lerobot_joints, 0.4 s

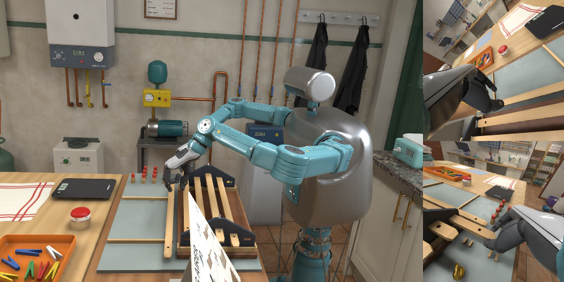R joints 103 43 -100 103 63 -40 81, 590 -82 928, -3 51 -86, 100 6 0, 8, tips 16 30 124, 15 62 125, 7 45 63. L joints 111 46 -89 93 64 -83 67, 626 278 1015, -1 0 -100, -94 -34 1, 14, tips 15 -26 125, 15 -67 125, 6 -44 74. Torso joints 230. Base. Camera 626 1317 1516, -10 -95 -31, -99 8 6
{"right_j1.pos": 103.2, "right_j2.pos": 42.8, "right_j3.pos": -100.2, "right_j4.pos": 103.1, "right_j5.pos": 63.1, "right_j6.pos": -39.5, "right_j7.pos": 81.2, "right_grip.pos": 9, "right_thumb_x.pos": 15.6, "right_thumb_y.pos": 30.3, "right_thumb_z.pos": 124.1, "right_index_x.pos": 15.3, "right_index_y.pos": 62.0, "right_index_z.pos": 125.4, "right_middle_x.pos": 6.7, "right_middle_y.pos": 45.2, "right_middle_z.pos": 62.7, "left_j1.pos": 111.2, "left_j2.pos": 46.3, "left_j3.pos": -88.8, "left_j4.pos": 92.7, "left_j5.pos": 63.7, "left_j6.pos": -83.1, "left_j7.pos": 66.7, "left_grip.pos": 15, "left_thumb_x.pos": 14.9, "left_thumb_y.pos": -26.1, "left_thumb_z.pos": 124.6, "left_index_x.pos": 15.2, "left_index_y.pos": -67.0, "left_index_z.pos": 125.4, "left_middle_x.pos": 6.1, "left_middle_y.pos": -43.7, "left_middle_z.pos": 74.3, "t1.pos": 230.2, "forward.pos": 0.0, "left.pos": 0.0, "turn_left.pos": 0.0}

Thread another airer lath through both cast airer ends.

{"right_j1.pos": 102.8, "right_j2.pos": 41.2, "right_j3.pos": -99.7, "right_j4.pos": 102.5, "right_j5.pos": 62.3, "right_j6.pos": -40.2, "right_j7.pos": 82.4, "right_grip.pos": 0, "right_thumb_x.pos": 14.9, "right_thumb_y.pos": 43.3, "right_thumb_z.pos": 120.1, "right_index_x.pos": 17.3, "right_index_y.pos": 48.7, "right_index_z.pos": 121.3, "right_middle_x.pos": 6.6, "right_middle_y.pos": 45.2, "right_middle_z.pos": 62.7, "left_j1.pos": 111.2, "left_j2.pos": 46.3, "left_j3.pos": -88.8, "left_j4.pos": 92.6, "left_j5.pos": 63.7, "left_j6.pos": -83.1, "left_j7.pos": 66.6, "left_grip.pos": 15, "left_thumb_x.pos": 14.9, "left_thumb_y.pos": -26.1, "left_thumb_z.pos": 124.7, "left_index_x.pos": 15.5, "left_index_y.pos": -67.3, "left_index_z.pos": 125.3, "left_middle_x.pos": 5.7, "left_middle_y.pos": -43.7, "left_middle_z.pos": 73.7, "t1.pos": 230.1, "forward.pos": 0.1, "left.pos": 0.0, "turn_left.pos": 0.0}
